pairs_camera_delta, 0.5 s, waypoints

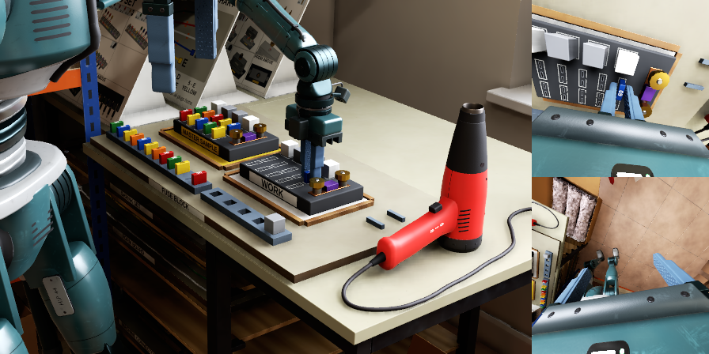R -78 -113 870, -1 92 40, -26 38 -89, 110. L 84 -8 1643, -2 92 40, 58 33 -74, 15. Base. Camera 1491, 1 -92 -40

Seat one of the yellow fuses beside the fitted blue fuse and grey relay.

R: position x=+0 y=+0 z=+0 | L: position x=-2 y=-34 z=-13 rotation rx=+0.1 ry=+0.0 rz=-0.1 | base forward=+0 left=+0 turn_left=+0.0
